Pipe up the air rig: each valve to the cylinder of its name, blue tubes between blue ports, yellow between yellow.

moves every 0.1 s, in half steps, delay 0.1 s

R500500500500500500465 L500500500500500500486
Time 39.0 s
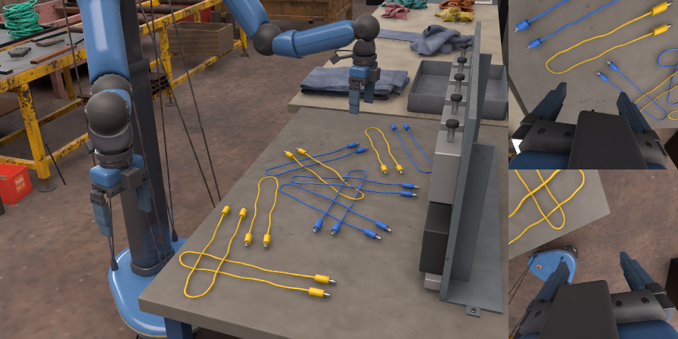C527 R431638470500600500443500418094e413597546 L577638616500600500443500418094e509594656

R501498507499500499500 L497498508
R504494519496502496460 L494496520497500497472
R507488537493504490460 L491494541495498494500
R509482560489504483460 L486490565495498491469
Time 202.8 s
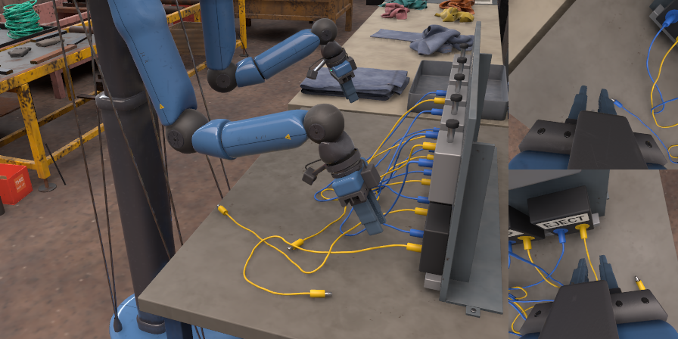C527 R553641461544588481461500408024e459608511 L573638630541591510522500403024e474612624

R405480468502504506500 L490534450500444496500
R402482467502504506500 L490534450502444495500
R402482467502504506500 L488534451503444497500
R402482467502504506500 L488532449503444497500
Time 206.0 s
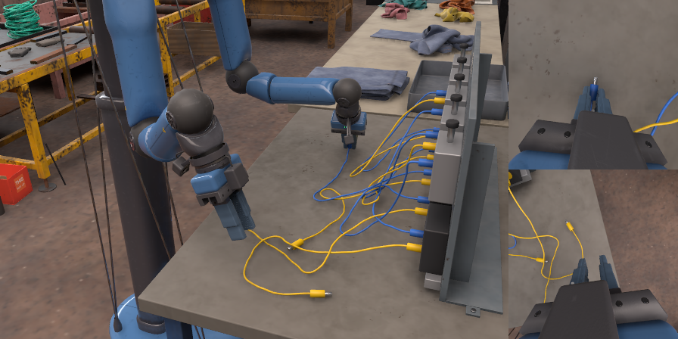C527 R491628441534593483454500411024e440611514 L568663605516587546594500467013e489611617

L541446500500538500500
L554446504502546499500
L561446505502552499500
L560446504499554498500
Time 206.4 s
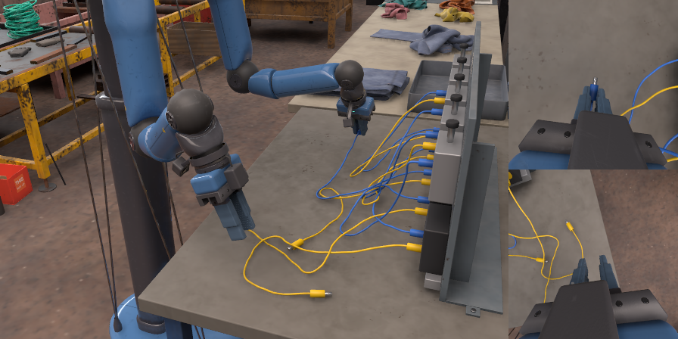C527 R491628441534593483454500411024e440611514 L578649605530587539579500439013e490611617

L558446504499554498500
L558444504502554499500
L559444502502554499500
L559446502500556500500
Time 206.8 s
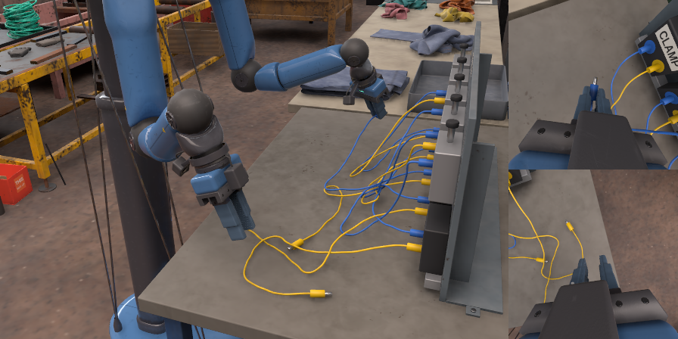C527 R491628441534593483454500411024e440611514 L590639606542587525552500414013e493610618

L557446502500554500500
L555446503499554498500
L555446501499554498500
L555446501500554500500
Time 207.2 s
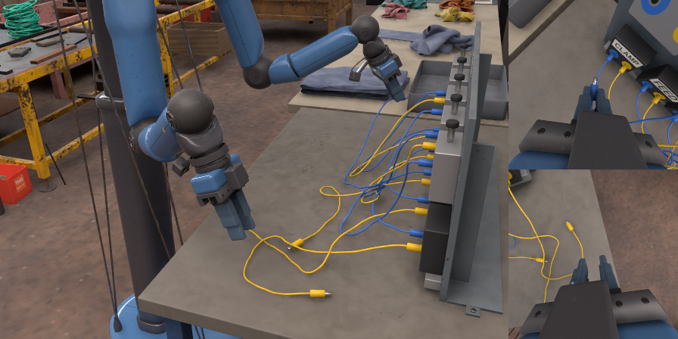C527 R491628441534593483454500411024e440611514 L603627606549587505512499401013e503608618

L553448502502552499500
L553454498501546497500
L552464494500536500500
L546476492500522500500
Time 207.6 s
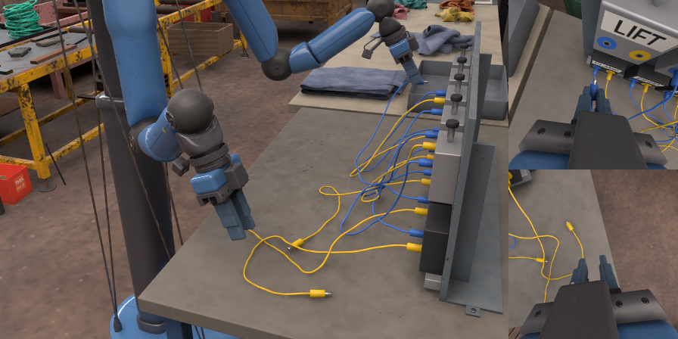C527 R491628441534593483454500411024e440611514 L617614606548587485470500405013e520601621

L539488489500512500500
L528494489
L517496493
L506500498
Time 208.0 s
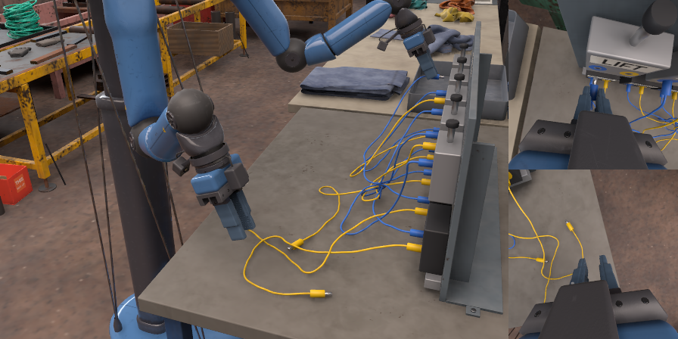C527 R491628441534593483454500411024e440611514 L624612604546587481462500407013e526597620

hold
hold
L500498500
hold
L506498498
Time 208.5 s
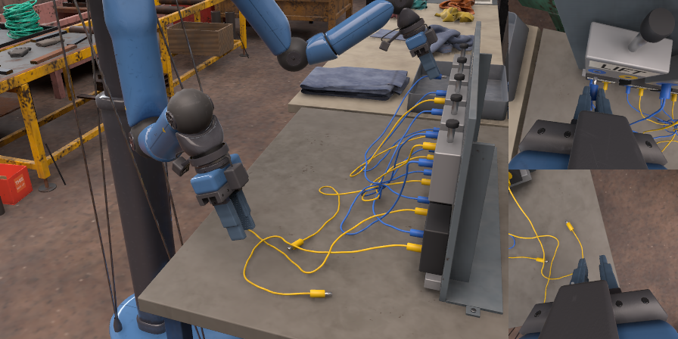C527 R491628441534593483454500411024e440611514 L625612604546587481462500407013e527597620

L509498496502500504500
L511498495
L509500496
L509500496
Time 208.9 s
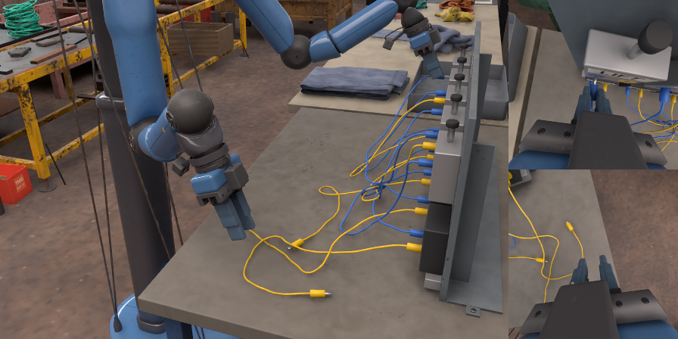C527 R491628441534593483454500411024e440611514 L627612603545588482462500407013e529595620

L511498495
L513498495
L517498493
L520498492
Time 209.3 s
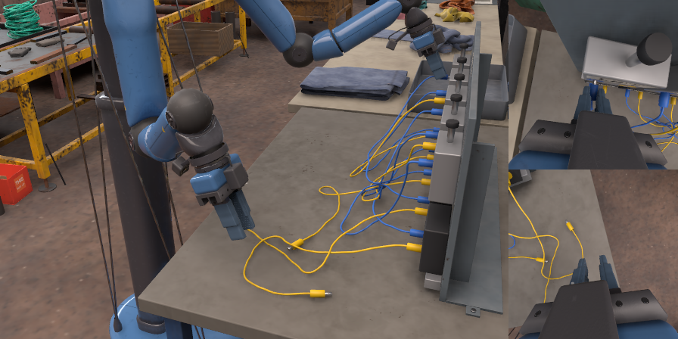C527 R491628441534593483454500411024e440611514 L629612602544588482462500407013e531594619

L524498490
L528498489
L528500489
L529498491
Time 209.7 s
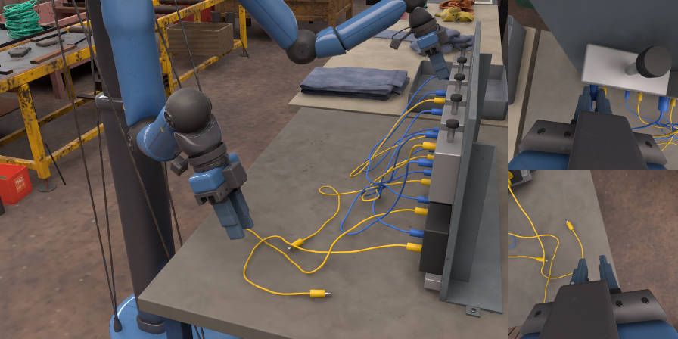C527 R490628441534592483454500411024e440611514 L631612601542589482463499407013e533592619

L527498491
L519498494
L511498495
L504498498
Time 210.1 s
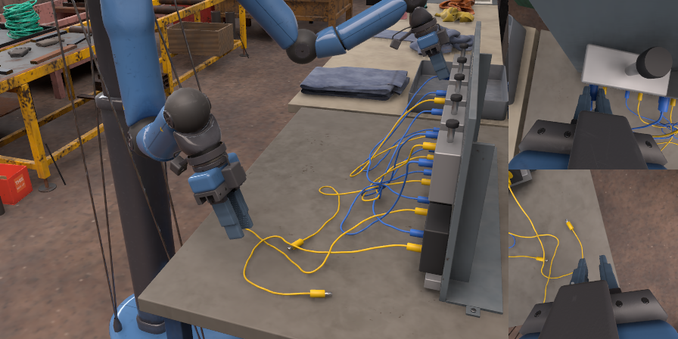C527 R490628441534592483454500411024e440611514 L631612601542589482462499407013e534591619

L500498500
L500498500
L499498498
hold
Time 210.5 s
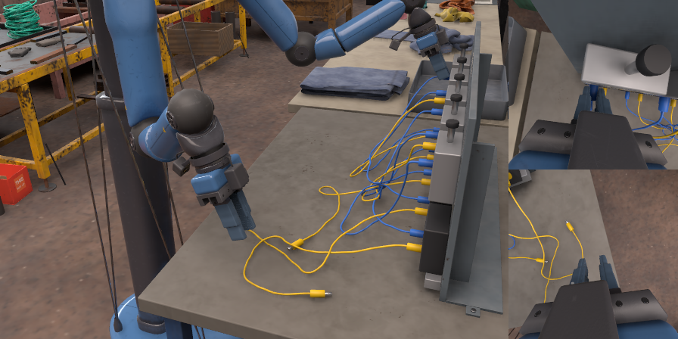C527 R491628441534593483454500411024e440611514 L631612601544588482462500407013e532593619

hold
L499498498499502498511
hold
hold
hold
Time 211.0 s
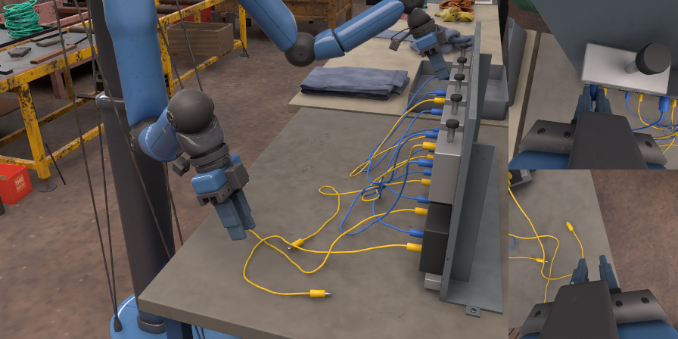C527 R491628441534593483454500411024e440611514 L631612601545588482462500408013e532593619

L498498501
hold
L497498503
L492496506
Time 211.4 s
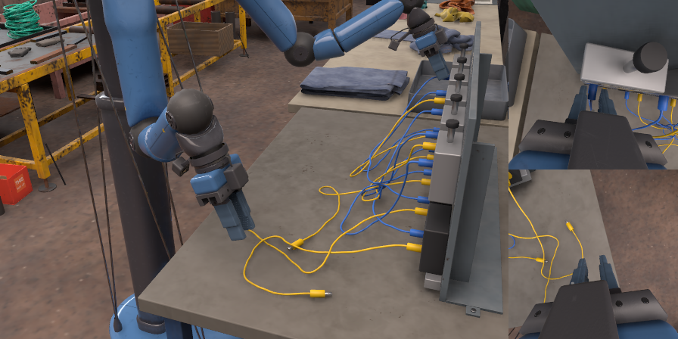C527 R491628441534593483454500411024e440611514 L630612601545587481462500408024e531593619

L478490505
L460486503500504500500
L444488490500510500500
L432492472500518500500
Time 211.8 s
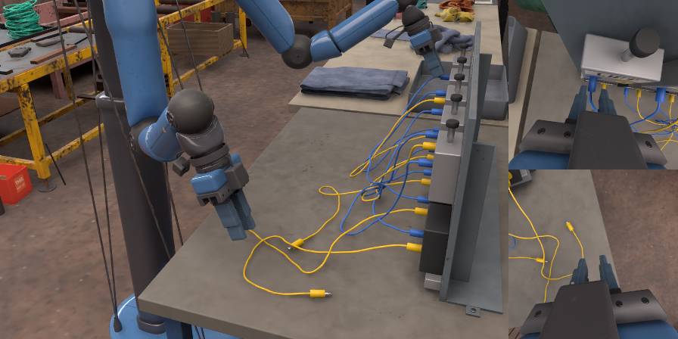C527 R491628441534593483454500411024e440611514 L626610602545587481461500408024e528596620

L425500453500524500500
L420506438500530500500
L421512429500534500500
L420516427500536500500
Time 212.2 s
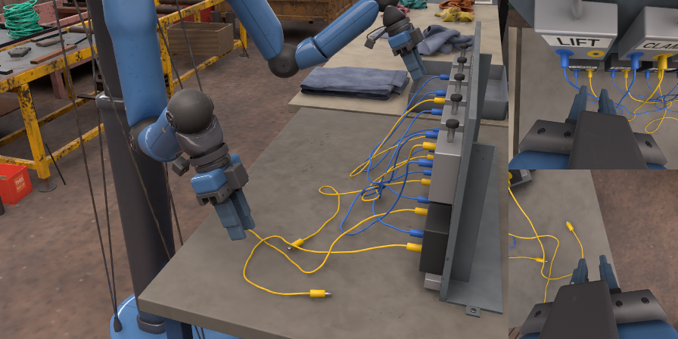C527 R491628441534593483454500411024e440611514 L609610593541587473445500416024e518602618

L421518424500536500500
L423520423500536500500
L423522423500538500500
L425524423498540501500
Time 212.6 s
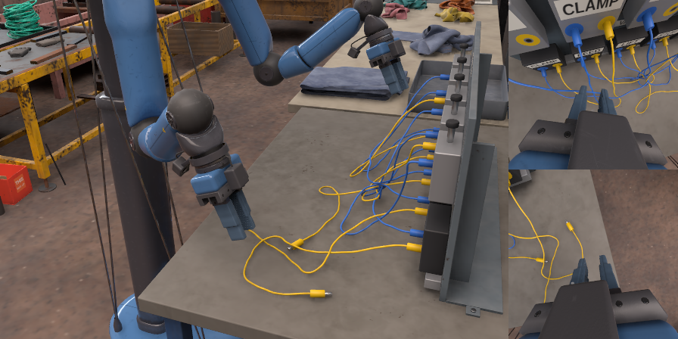C527 R491628441534593483454500411024e440611514 L592614576533587464424501434024e508606615

L429528421498540501500
L431530422500540500500
L431532422500540500500
L431532422498540501500
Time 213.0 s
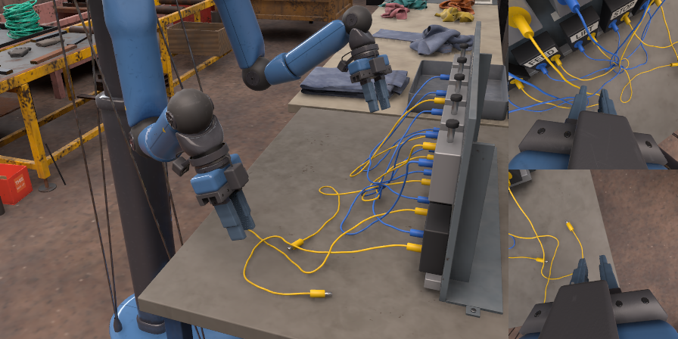C527 R491628441534593483454500411024e440611514 L573621556519587455407501464024e499609613

L431532422499540503500
L433532421498540501500
L435534421498540501500
L433534421500540500500
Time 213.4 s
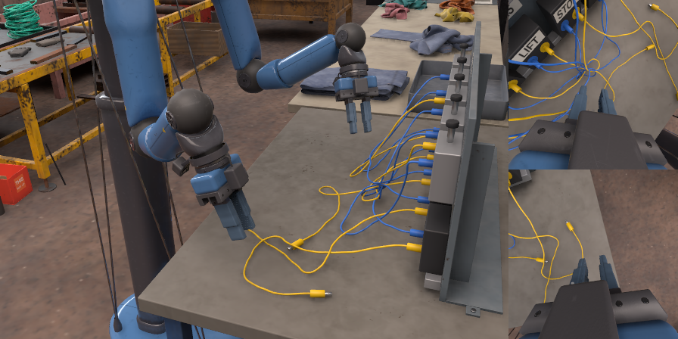C527 R491628441534593483454500411024e440611514 L560627540505587451400501491024e497609610

L434532423500540500500
L432532424498542501500
L432532424498542501500
L434530423498540501500
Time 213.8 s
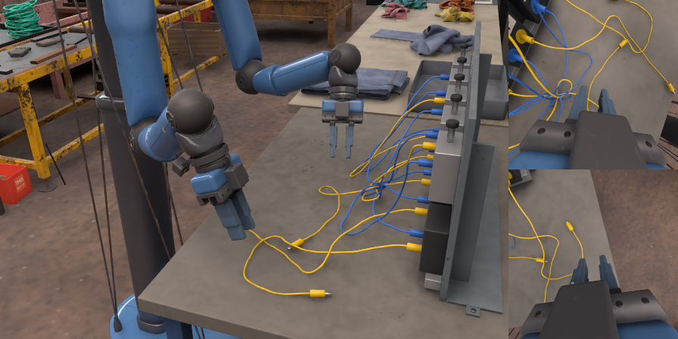C527 R491628441534593483454500411024e440611514 L545635523489587452403500522024e496608605

L434530423500540500500
L435532425500540500500
L437534424498540501500
L440534427498538501500
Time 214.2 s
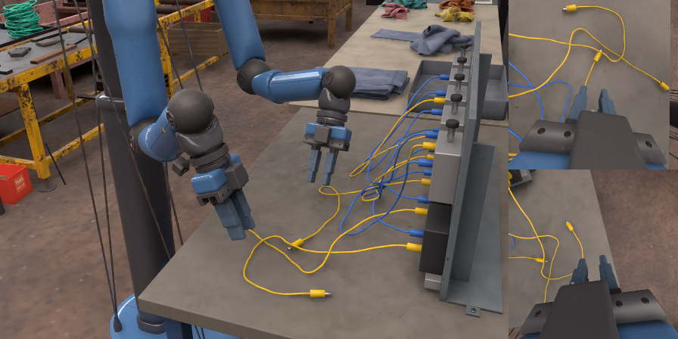C527 R491628441534593483454500411024e440611514 L530643506475587458414500552024e498604594

L453536433500534500500
L474540446500526500500
L490538461500518500500
L506528478
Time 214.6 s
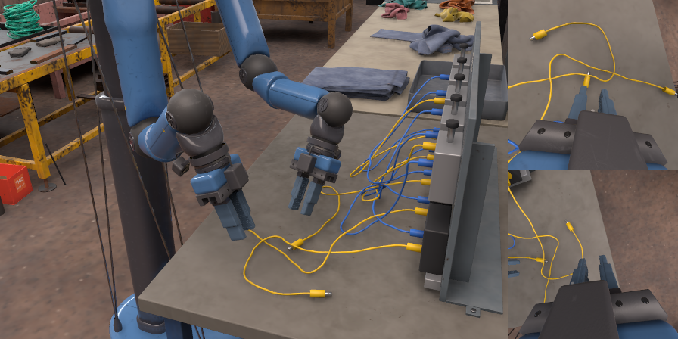C527 R491628441534593483454500411024e440611514 L519651491464587465431500572024e501597581

L511516491498502501500
L506508500
hold
hold
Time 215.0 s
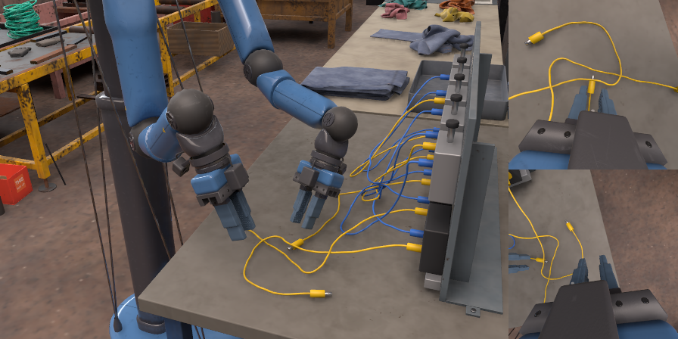C527 R491628441534593483454500411024e440611514 L520656488462586467434500575024e503593576

hold
L499506498501500497500
L498516496
L495526493502498499500
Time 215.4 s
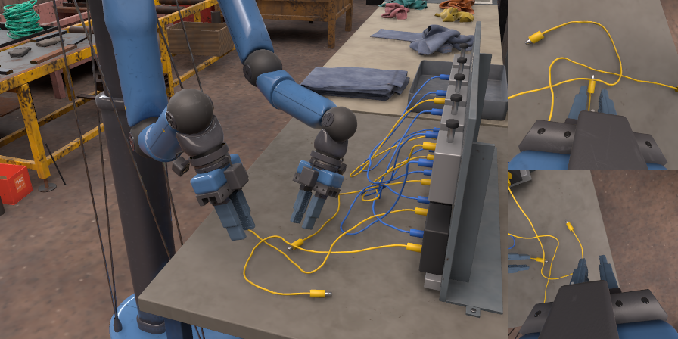C527 R491628441534593483454500411024e440611514 L520656488463587467434500575024e503594576

L494534492502498499500
L495534493
L494528496501500497500
L497518497
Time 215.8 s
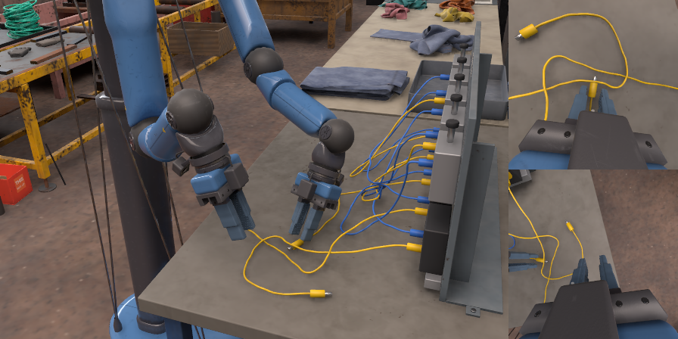C527 R491628441534593483454500411024e440611514 L519663486463587467433500575024e504591573

L497510499500498500476
hold
L500500500500500500500
L500500500
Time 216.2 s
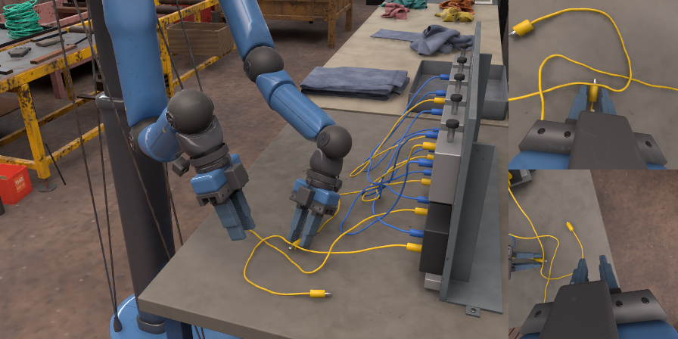C527 R491628441534593483454500411024e440611514 L519666485464588467433500574024e504590572

hold
hold
L501500502
L504498505
L511498511
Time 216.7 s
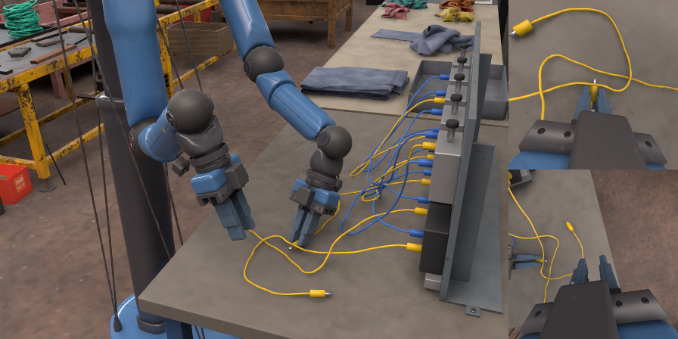C527 R491628441534593483454500411024e440611514 L519666485464588467433500574013e504590572

L521494520
L528486525
L526474526
L520462527
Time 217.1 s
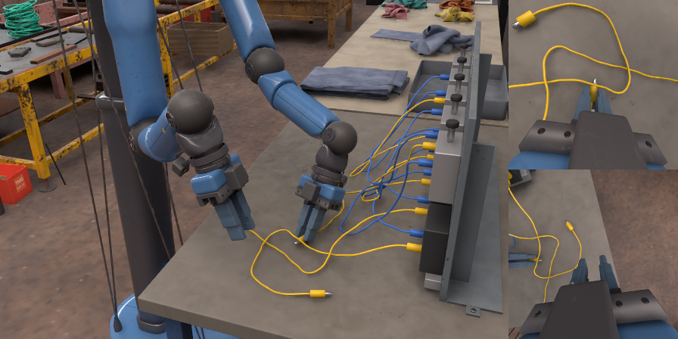C527 R491628441534593483454500411024e440611514 L523665489464588467433500574013e505592575

L510450529500496500500
L505442533500490500500
L515444546500480500500
L529450561501470502500
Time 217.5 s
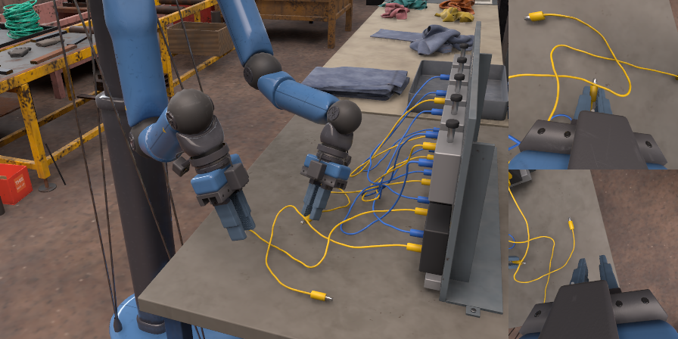C527 R491628441534593483454500411024e440611514 L526654496466588466430501572013e503598583

L545456572501462502500
L557460576501456502500
L562464578500454500500
L565464579500456500500
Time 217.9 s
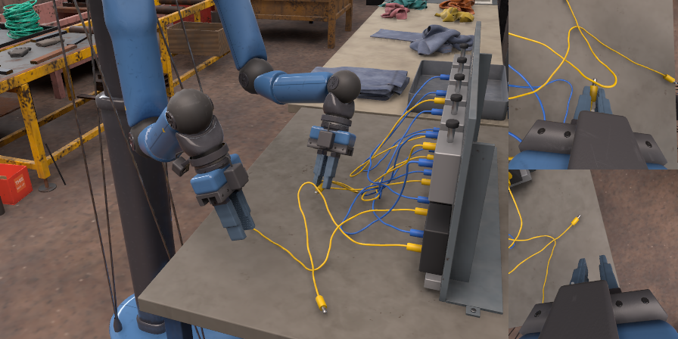C527 R491628441534593483454500411024e440611514 L535644511476587458413500549013e499605597

L565464579500456500500
L565462579500454500500
L563462580501454502500
L565464579500454500500
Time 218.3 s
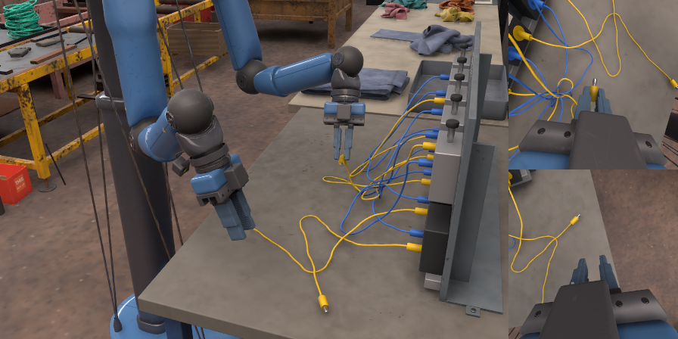C527 R491628441534593483454500411024e440611514 L550635529492587452401500517013e496608607

L566464581500454500500
L564462582500454500500
L564462582502454499500
L564464582502456499500
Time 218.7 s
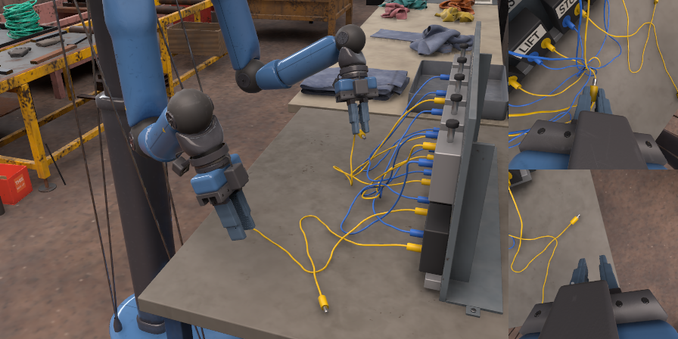C527 R491628441534593483454500411024e440611514 L564627547509587451402500481013e496609613

L566462581500456500500
L568464580500454500500
L569464580500452500500
L574464580500452500500
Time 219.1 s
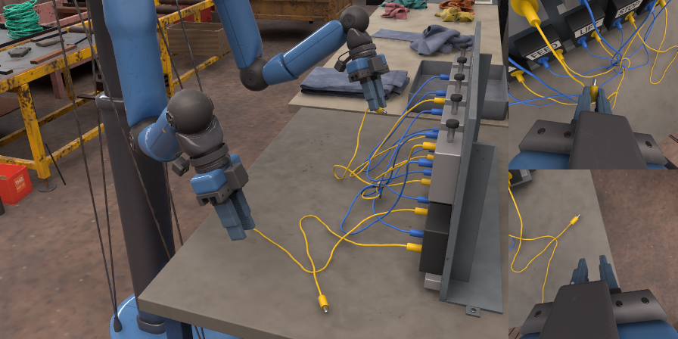C527 R491628441534593483454500411024e440611514 L579619566525587457414499448013e500609615

L576466579502452499500
L576468575501452497500
L576472568501454497500
L576482558499458498500
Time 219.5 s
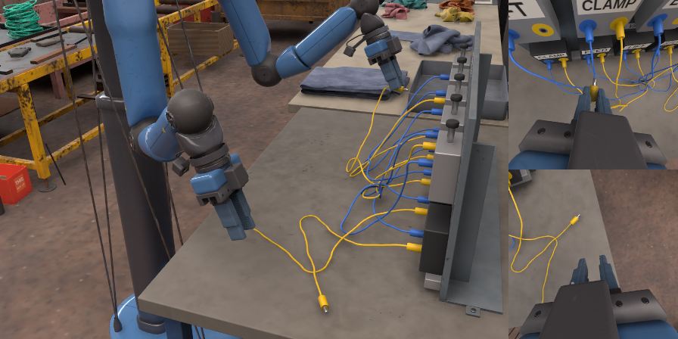C527 R491628441534593483454500411024e440611514 L595611583539587470439500421013e509606616

L572498538500468500500
L565510517502480499500
L556514499501490497500
L544512486
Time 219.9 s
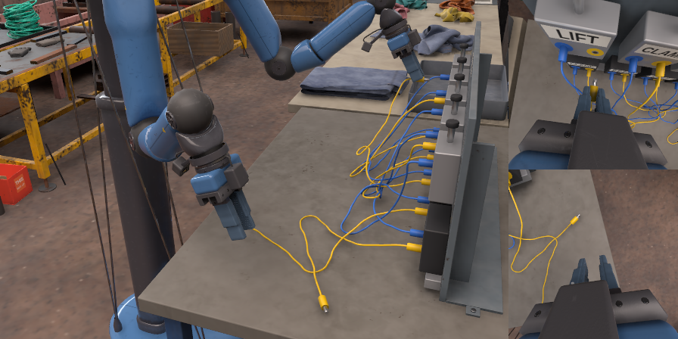C527 R491628441534593483454500411024e440611514 L613610592546587481462500408013e520601616

L531506485500500500500
L518502491
L507498495
hold
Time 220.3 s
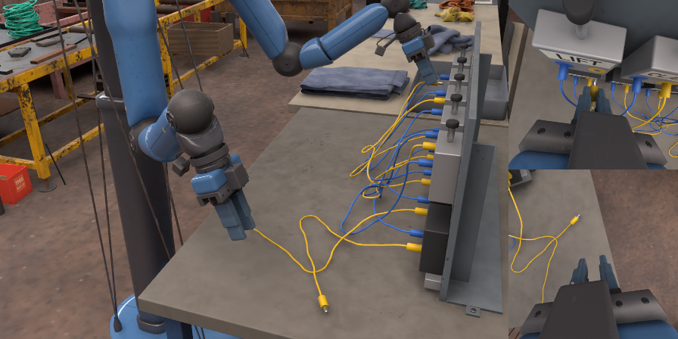C527 R491628441534593483454500411024e440611514 L619612590546587481462500407013e523599615

hold
hold
L507500497501500502500
L513498495
